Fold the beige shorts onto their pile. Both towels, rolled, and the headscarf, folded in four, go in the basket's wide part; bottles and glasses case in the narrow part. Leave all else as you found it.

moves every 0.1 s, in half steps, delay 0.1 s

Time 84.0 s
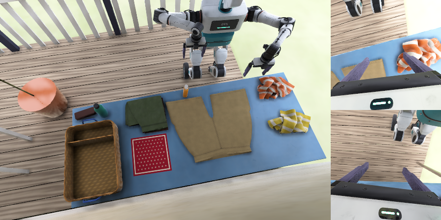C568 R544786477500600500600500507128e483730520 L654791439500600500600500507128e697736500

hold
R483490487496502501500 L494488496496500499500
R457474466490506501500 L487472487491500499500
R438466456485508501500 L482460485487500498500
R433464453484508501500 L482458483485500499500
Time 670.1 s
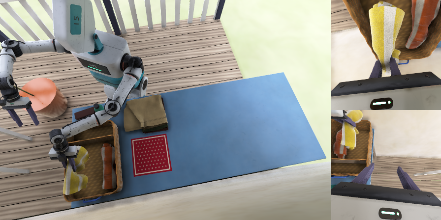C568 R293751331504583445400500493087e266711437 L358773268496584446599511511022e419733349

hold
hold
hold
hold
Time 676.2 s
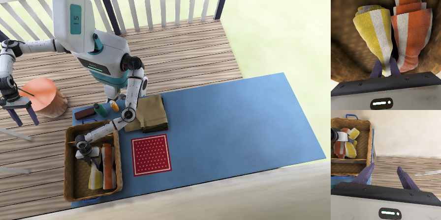C568 R293751331504583445400500493087e266711437 L376814275504588454599503515022e437754347

L491520499
hold
hold
hold
L500502500500500500540
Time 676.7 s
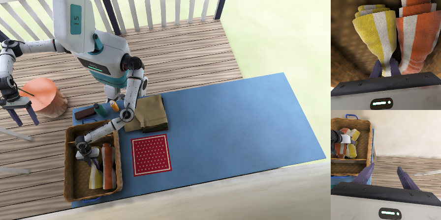C568 R293751331504583445400500493087e266711437 L375816275505588453599503515022e435755347

L500502500500500500540
L498502501500500500540
L499502498500500500540
L499500498500500500525
hold
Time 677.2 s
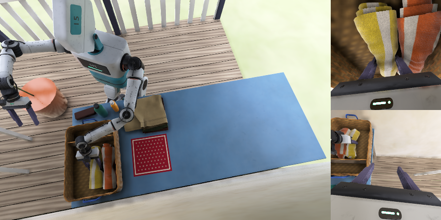C568 R293751331504583445400500493087e266711437 L375817274505588453599503515062e435755347

hold
hold
hold
hold
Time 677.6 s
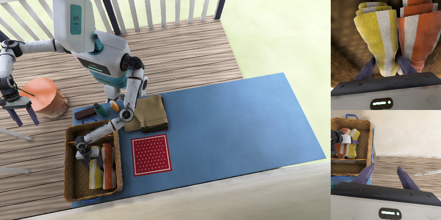C568 R293751331504583445400500493087e266711437 L375816274505588453599503515077e435755347

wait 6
L499478504500500500510
L498454507
L498444507
L498446507
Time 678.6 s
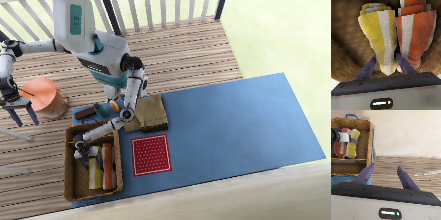C568 R293751331504583445400500493087e266711437 L375808276505588453599503515077e436752346

L500446506
L500450506
L499470504
L499490503
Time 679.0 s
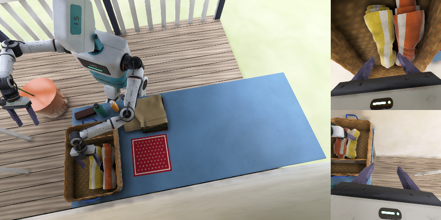C568 R293751331504583445400500493087e266711437 L375798277505588453599503515087e436749345

hold
hold
R513506494502488506460 L504482505502514499460
R523510486505478509460 L510462509505526496460e531474492
R530512481506474511460 L512454511506530494460e529470492
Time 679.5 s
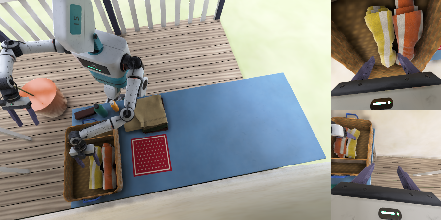C568 R295752330505584446401497487087e267710435 L375796278502589454600502508087e440746344

R528512482506472511500 L510456511506530494500
R526512483504472511500 L510456509506530494465
R526512485504474511500 L510454511506530494500
R528512484506474511500 L510454511506528494500
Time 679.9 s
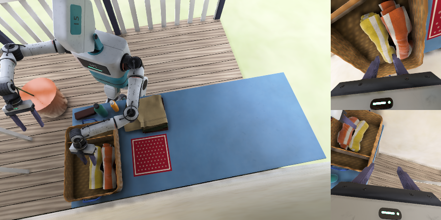C568 R301754326508587451406490467085e271710428 L378786280496591458599497485047e445741343

R528512484506474511468 L510458511506530494500
R527512487503478508500 L511474509504532494500
R528514490501484504500 L513490506502534495500
R528516490503486501500 L513498506502534495500
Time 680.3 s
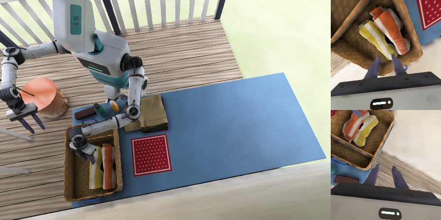C568 R307757323511589455415485450046e274711422 L380778282491592463592494462042e449738343

R530516490502486499500 L511498507502534495500
R530514490502486499500 L511498507502534495500
R529514492503486501500 L511498507502534495500
R531516492503484501500 L511498507501534496500
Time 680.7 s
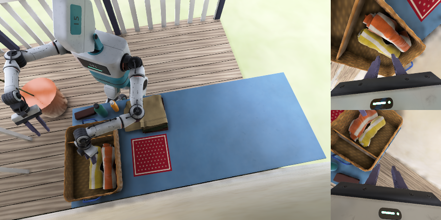C568 R314760321515590459421486441042e277712417 L383778284485593468579491439042e453738343

R530516490502486499500 L513498506501536496500
R530514490502486499500 L513496506502536495500
R528514490501486502500 L513496506502534495500e515488501
R529516492501486502500e515502482 L511496509501534496500
